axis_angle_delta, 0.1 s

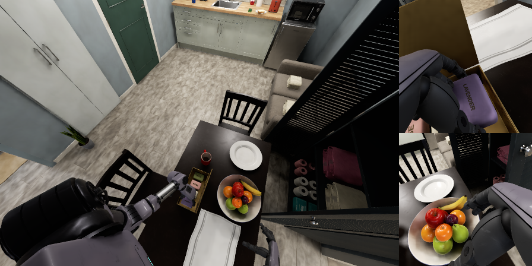R 332 -181 308, 5 66 -75, 96 -25 -16, 96, tips 15 -12 123, 26 105 124, 5 106 125, -16 106 122, -40 102 103. L 219 164 72, -28 -12 -95, -39 92 0, 51, tips 15 -2 125, 25 -91 126, 5 -45 62, -12 -43 55, -28 -40 50. Base. Camera 209 48 1070, 38 37 -85, 70 -71 0

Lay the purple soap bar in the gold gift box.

right position: 0.0 0.0 0.0; thumb: 0.0 0.0 0.0; index: 0.0 0.0 0.0; ring: 0.0 0.0 0.0
left position: 0.1 0.1 -2.4; rotation: 0.69 -0.71 -0.13 0.2; gripper: 3.6; thumb: 0.3 -1.9 0.0; index: -0.1 1.8 0.0; middle: 0.0 0.0 0.0; ring: 0.0 0.0 0.0; little: 0.0 0.1 0.1
base: 0.0 0.0 0.0
